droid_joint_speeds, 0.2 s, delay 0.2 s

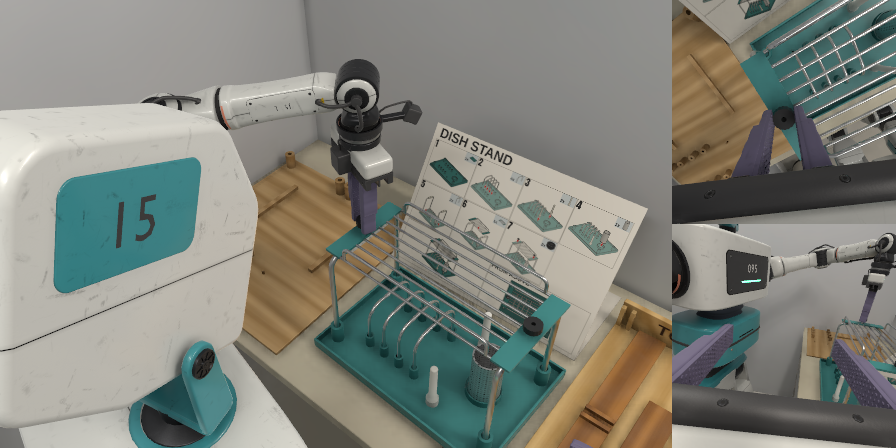R joints 28 54 -3 92 -31 106 -63, 340 -246 326, -34 94 -7, 94 34 -2, 128. L joints 113 48 -99 88 -75 100 28, 494 286 257, 0 0 -100, -20 -98 0, 26. Torso joints 372. Base. Camera 29 -368 990, 39 62 -68, 81 -58 -7

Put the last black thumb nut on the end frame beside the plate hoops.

[0.00, 0.00, 0.00, 0.00, 0.00, 0.00, 0.00, 0.00, -0.01, 0.01, 0.02, 0.02, -0.01, 0.00, -0.17, 1.00, 0.000, 0.000, 0.000, 0.00]
